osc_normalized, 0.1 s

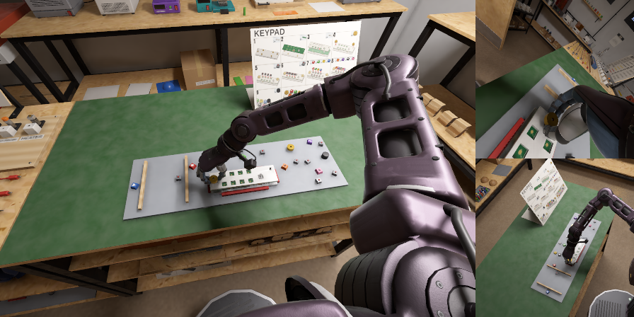R 451 -101 46, 0 0 -100, 22 97 0, 18, tips 12 23 104, 20 53 105, 5 55 104, -8 34 52, -18 34 47. Base. Head -24 52. Camera 119 -33 557, 57 -25 -78, -40 -92 0

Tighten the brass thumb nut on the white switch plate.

[0.000, 0.000, 0.000, -0.001, -0.001, -0.102, 0.91, 0.000, 0.000, 0.000, 0.000, 0.000, 0.000, 0.000, 0.000, 0.000, 0.000, 0.000, 0.000, 0.000, 0.000, 0.000, 0.000, 0.000, 0.000, 0.000, 0.000]
